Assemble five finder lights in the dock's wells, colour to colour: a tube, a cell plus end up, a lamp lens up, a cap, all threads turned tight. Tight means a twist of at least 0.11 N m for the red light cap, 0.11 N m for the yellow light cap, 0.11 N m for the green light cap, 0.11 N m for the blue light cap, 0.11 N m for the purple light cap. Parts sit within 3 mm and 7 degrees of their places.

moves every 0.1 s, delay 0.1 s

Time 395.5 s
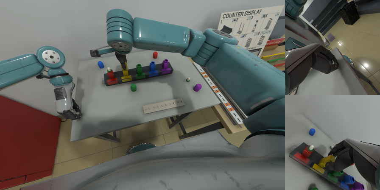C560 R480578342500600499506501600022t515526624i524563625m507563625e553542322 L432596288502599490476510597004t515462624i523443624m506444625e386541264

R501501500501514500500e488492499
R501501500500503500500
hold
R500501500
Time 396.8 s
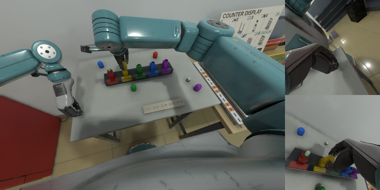C560 R480576342500600499511501599037t515519624i524571625m507571626e551536322 L437591292503599490456510589004t515462624i523443624m506444625e387539266

R522487499502470500500 L546482535499468502500t501490497e517491520
R536497498503460501500 L548483536499468502500t501489496i499506498m500505498e519493520
R545503496503456501500 L549483537498469501500t501487495m500506498e521494520
R551507495503456502500 L548485537498470501500t501486495i499507498e522493520
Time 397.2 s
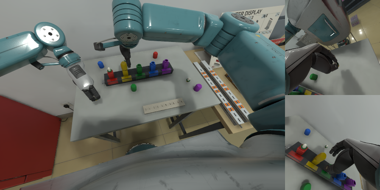C560 R491572342499600503467497594045t515516624i524576625m507576626e577536321 L456583306504599489421510560003t515462624i523443625m506444625e395536275

R557509495502456502500 L548486537499470501500t501487495m500506497e523492519
R561511495501458502500 L549487537499470500500m500507497e524491518
R561511496501462503500 L549488537499471500500e525490517
R560513497500468503500 L548489537498470500500t501488496m500506497e527489517
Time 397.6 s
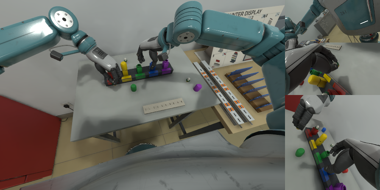C560 R517576339494600505415492553045t515516624i524577625m507576626e610538305 L479576323508599488402510516003t515461623i524443625m506444625e406532283

R561514497500473503500 L548490538498470500500e529488515
R561514497500481502500 L548491538499469500500e532486514
R560515496500491501500 L549493537499468499500t500489496i499506498m499505498e534484513
R559517496 L548497536499466499500t500490496i499505498
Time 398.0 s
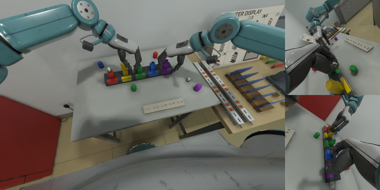C560 R539581338490599503405489528045t515516624i524577625m507576626e626537287 L497573337512599489403509477003t515462624i524443625m506445625e419526289

R558518496 L545502535499465499500t500490497
R551518497 L535505528499469498500
R539517497 L521509517500477498500t501489496
R523512498 L509509508500485499500e512486500
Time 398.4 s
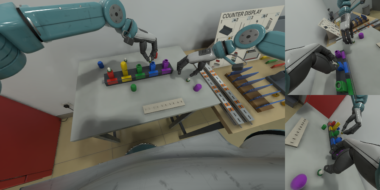C560 R562588336489599503404489527045t515516624i524577625m507576626e633533273 L514574349518598493423510437003t515462624i524443625m505444625e432520292

R510506499 L503506503
Lt500494498i499504499m501503499
L499501500t500493498
Lm500504498
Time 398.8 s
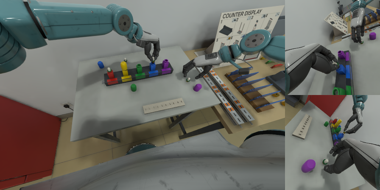C560 R566591336490599503404489527045t515516624i524577625m507576626e633533272 L516575351519598494429510430004t515462624i524443625m506444626e434518292

hold
hold
R500506500t500506500i500495500m500494500 L500503501501500501500t501494498i499503499m500503499
R500512500 L501505502502500502500
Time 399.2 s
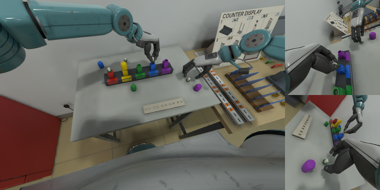C560 R566591336490599503404490527045t515516624i524576625m507576626e633533272 L515576351519598495429510430004t515462624i524443625m506444625e434518292

R500514499t500506500i500495500m500494500 L501506501
R500511499501500500500t500505500i500495500m500494500 L500504501
R500506500t500504500i500495500m500494500 L499503501
Rt500504500i500495500m500494500 L499502502501500501500
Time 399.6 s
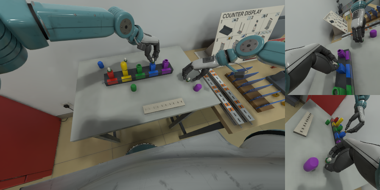C560 R566596336490599504404489527028t515524625i524568625m507567626e633534273 L515578351517598496429510430004t515463624i524443625m506444626e435518292

Rt500505500i500495500m500494500 L501502499507500507500e505491499
Rt500505500i500495500m500494500 L504503495512500511500e509481497
Rt500505500i500495500m500494500 L504507495510500509500e508490499
Rt500505500i500494500m500495500 L502511498i499504499e503503501
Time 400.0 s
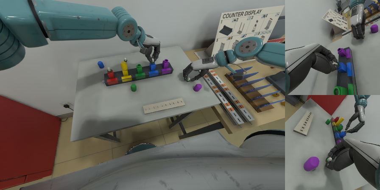C560 R566596336490599504404489527016t515530625i524562626m507559626e633534273 L516578351507599509428511432004t515463624i524443625m506444625e437514291

Rt500505500i500494500 L500514499t500492497m500504498e499510502
Rt500505500 L500516499t501489497i499506498m500505498e499513503
Rt500503499m500499499 L500516499499500501500t501487496m500506497e499514503
Rt500508498i499496499m499494498 L499515500t501485495m500507497e499512502
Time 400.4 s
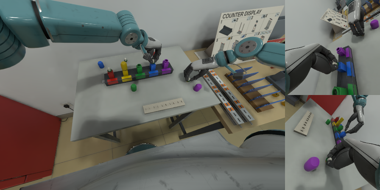C560 R566596336490599504404489527007t515535625i524557626m507557626e633534273 L516580351507599510428512432003t515462624i524443625m506445625e437516292

Rt501511496i498494498m499492497 Le499513502
hold
Ri499495498 L499508500e498512502
Rt500508497i500496498m500495498 L500502500
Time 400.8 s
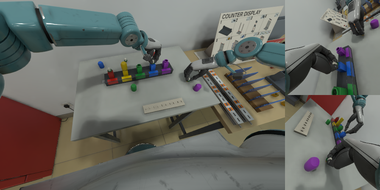C560 R566596336490599504404489527004t516536624i523556625m506554625e633534274 L516580351506599510428512432003t515462624i524443625m507445624e436519293

Rt500508498 L500501500
hold
Rt500510497i499496499 Lt501487496
Lt501488496m499506497
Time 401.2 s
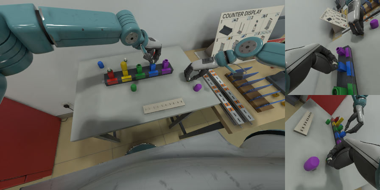C560 R566596336490599504404489527004t516536624i524555625m506554625e633534273 L516580351506599509428511432003t516462624i524443625m507445625e435520292

Rt500509497 Lt501489496i499505498
R500500500t500507498i499497499m500496498 Lt500494498i499503499m500503499
R500498500500501500500t499505498i499498499 L500501500500501500500t500500499i499500500m501500500
R498492501499501500500t499505499m500497499 Lt500501500i500499500m501499500
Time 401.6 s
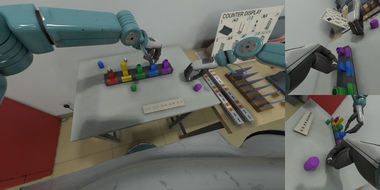C560 R566596336490599504404489528004t515535624i524556625m507554625e633533273 L516580351506599509427511432004t516463624i524443625m507444625e435520292

R494484504498500500500t499504499 Lt500501500i500498500m500498500
R485475511497499501500t500507498 Lt500502500i500498500m500497500
R473468520496499501500t500506498 L499500500t500502500i500497500m500497500
R464465525495500501500 L497494502t500510500i500491500m500489500
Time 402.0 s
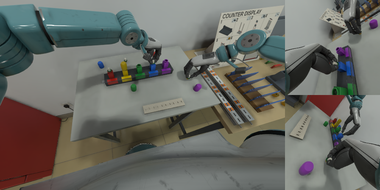C560 R560586340489599500404489527005t515535624i524556625m507554626e630535279 L516580351506599509427511432009t516465624i524440625m507442625e435520292

R459466528494500501500t499505499 L492485505499499500500t500510500i500491500m500487500
R457471530494500502500e468503547 L479485512i500495500m500492500
R455477531494500502500t500506498 L462497523
R461489527495500502500t500505499 L450510530500500499500t500501501m500501501
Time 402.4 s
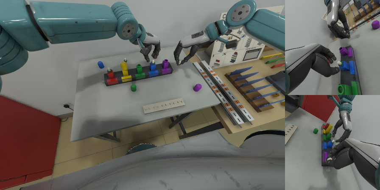C560 R542573352487599490405490528005t515535624i524556625m507554626e617537298 L507575356506599509428510431028t516474624i524432625m507431625e430520291

R474504518496500501500t500504499i500499500 L446517532
R488510509 L447520531499500499500
R496507503 L448523531
Rt499503499m500498499 L455524527
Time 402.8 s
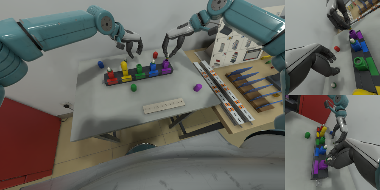C560 R535575357486598487405490529005t515535624i524556625m507554626e610539305 L485583369507599507428510431028t515475625i524432625m507432626e424532291

Rt499502499 L467523519
Ri500499500 L481516511
L492508505
Rt500503499 L498502502
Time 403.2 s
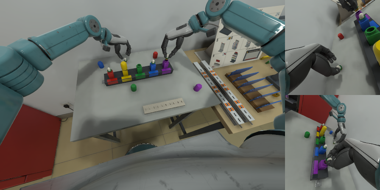C560 R535575357486598487405490529006t515534624i524556626m507554626e611539304 L475590375507599507428510431028t515475625i524432625m507432626e426539291

Rt500504499
hold
Rt500505499
Rt500504499i499498499
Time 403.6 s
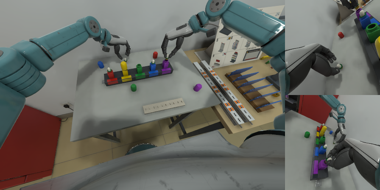C560 R535575357486598487405490529005t515535624i524556626m507554626e611539304 L475590375507599508428510431028t515475625i524432625m507432626e426539291

R500501499500500501500 L500503500t500494500i500505500m500506500
R500503499500501502500i500499500 L500510500
R501505499i500499500 L501514500500499499500t500494500i500505500m500506500e502504500
R501505499500500501500 L501513500t500495500i500505500m500506500
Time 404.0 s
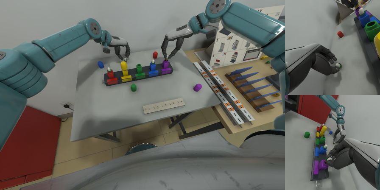C560 R535576356484598487405488529005t515535624i524556626m507554626e611539304 L476594375507599508428511431017t516469625i524437625m507437626e426540291

R500504500t500503499 L500508500t500495500i500505500m500506500
R500503502 Lt499495500i500505500
R500502501505500498500t500502500 Lt500496499i499502500m499503499
R499503496514500496500 Lt500491497i499504499m499505498
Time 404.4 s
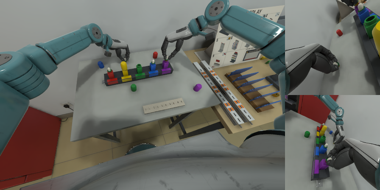C560 R535578357485599492405488528006t515535624i524556626m507554626e612540303 L476596375508599508429511431006t515464625i524442626m506443625e427541291

R499504494516500496500 Lt501486495i499507498m499507497
R499508495509500498500 Lt501488496
R500512498
R500515499 L500501500t501491497m500503498
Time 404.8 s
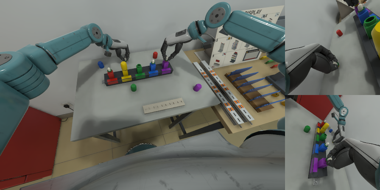C560 R535579356488599505405487527005t515534625i524556626m507554625e615540300 L476596375508599508429511431003t515462624i524442626m506446625e427541291

R500516499t500502499m500499500 Lt501493498i498505498m500502499
R500515499 Lt501494498i498504498m500501499
R501515499 Lt501495498m501500500
Rt500505499i500499499m500498500 Lt500496499i499504499
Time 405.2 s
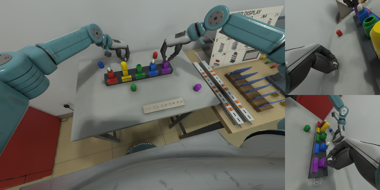C560 R534580357487599505405486527005t515534624i524555625m507553624e615540301 L476596375508599508429511431004t515462624i524442625m506445624e426541291

R501510499t501509498i499497499m499497500 Lt501493498i499506498m500502500
R501504499t501513496i499496498m499495498 Lt501490497i499508498m500503499
R501501499t501513496i499495498
R500500499m500495498 Lt501492498i499506498
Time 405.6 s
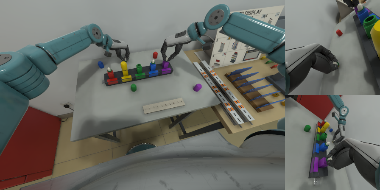C560 R535579356488599504405487527004t515536624i524555625m506553624e615540300 L476596375508599508429511431003t515462624i524442626m506446625e426541291

Rt501511497 Lt500494498i499505498m500502499
Rt501510497 Lt500496499i499504499m500501500
Rt501509497 Lt500497499i499503499m500499500
Rt500507498i499497499m500497499 L500500500t500498499i499502499
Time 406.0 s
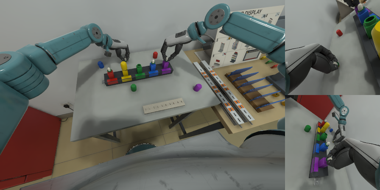C560 R535579356488599504405488527003t515535624i524555625m506553624e615540300 L476596375508599508429511431004t515463624i524442626m507445625e426541291

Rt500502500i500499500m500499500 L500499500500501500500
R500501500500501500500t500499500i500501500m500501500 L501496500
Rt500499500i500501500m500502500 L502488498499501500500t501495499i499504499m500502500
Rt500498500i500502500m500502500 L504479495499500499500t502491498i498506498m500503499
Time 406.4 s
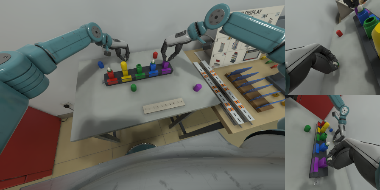C560 R535579356488599504405487528006t515534624i524556625m506554625e615540300 L476594374508599507428511432004t515463624i524442625m507445625e426540291

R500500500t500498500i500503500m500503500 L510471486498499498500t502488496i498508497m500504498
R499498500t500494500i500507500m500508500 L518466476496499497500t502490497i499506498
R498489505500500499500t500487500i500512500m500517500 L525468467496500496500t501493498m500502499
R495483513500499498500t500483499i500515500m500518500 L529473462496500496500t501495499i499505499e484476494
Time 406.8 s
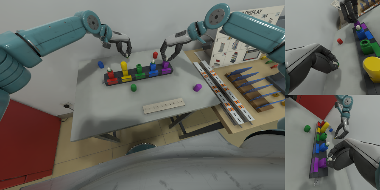C560 R534578356489599504405488528020t515528624i524564625m506563624e614539301 L483581365511599503429511430003t515462624i524442625m507446625e419531289

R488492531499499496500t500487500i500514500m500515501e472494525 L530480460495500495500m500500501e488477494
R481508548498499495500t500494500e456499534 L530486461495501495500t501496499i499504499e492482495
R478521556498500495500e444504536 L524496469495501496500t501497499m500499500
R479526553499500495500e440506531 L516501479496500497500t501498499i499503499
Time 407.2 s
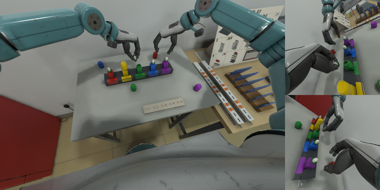C560 R528579373495600501404495527046t515516624i524577625m506577625e598539313 L495575350517598497429511430004t515462624i525442626m507445625e415523287

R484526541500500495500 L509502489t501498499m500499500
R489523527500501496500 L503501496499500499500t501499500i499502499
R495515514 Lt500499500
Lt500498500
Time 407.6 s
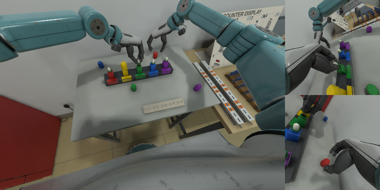C560 R523588386500600499404500527047t515516624i524578625m506578625e581541320 L497575347519598495430510430005t515463625i524442626m506445625e415523287

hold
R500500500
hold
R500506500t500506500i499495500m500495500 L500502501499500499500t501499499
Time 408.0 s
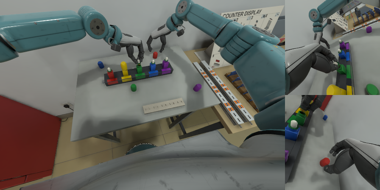C560 R523588386500600500404500528047t515516624i524578625m506578625e581541320 L497575347519598495430510430005t515463625i524441626m506445625e415523287

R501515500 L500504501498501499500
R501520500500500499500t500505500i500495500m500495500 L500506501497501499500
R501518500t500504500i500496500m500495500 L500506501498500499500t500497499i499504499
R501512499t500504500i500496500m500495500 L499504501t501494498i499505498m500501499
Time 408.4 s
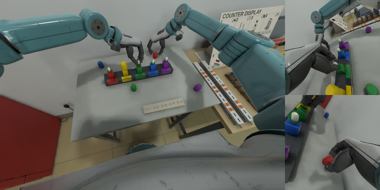C560 R524596386501600500404501527033t515523624i524571625m506570625e580544319 L497578347521598492429509430005t515463624i524442626m506445625e416526287

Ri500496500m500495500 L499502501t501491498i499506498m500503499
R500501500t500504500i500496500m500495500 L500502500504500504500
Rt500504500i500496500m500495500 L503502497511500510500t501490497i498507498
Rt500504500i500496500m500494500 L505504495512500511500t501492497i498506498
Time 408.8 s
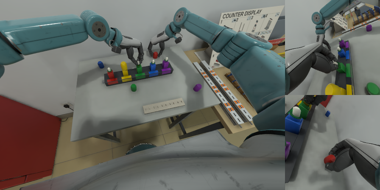C560 R524597386501600500404501528026t515526624i524567625m506566626e580545319 L497578347514599499429510430003t515462624i524442626m507446625e416523287

Rt500499500i500498500m500500499 L503507496t501495498i499505498m500501499
Rt500506498m500497498 L501511499501500502500t501497499i499504499m499500500
Rt501514497i499496499m500495498 L500514500m500499501
Rt502518495i499494498m500492497 L500515500t501494498i499505498m500500501
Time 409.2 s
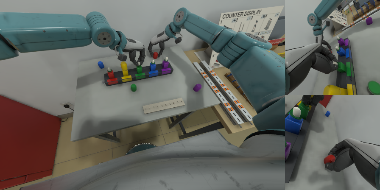C560 R524597386501600500404501528024t515527624i524566625m506565625e580545319 L498580347509599505428510431003t515462624i524443626m506446624e417521288

Rt501516496i499493498 L499514499499500501500t502492498i499506498m500501500
Rt501516496i499491498m499491497 L499514499t501492498i499504499m500502500
Lt501489497i498505498m500503499
L499510499
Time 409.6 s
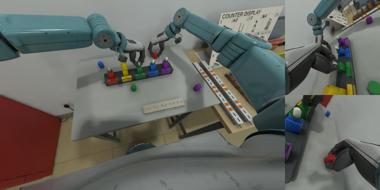C560 R524597386501600500404501528022t516528624i524565626m506564625e580545320 L498580347509599506428511431002t515462624i524443625m506447624e417521288

Rt501513496i499493498m500493497 L499504500i499505498e501498500
Rt500511497i499495498m500494498 L500500500
L500500500
Lt501492498m500503499
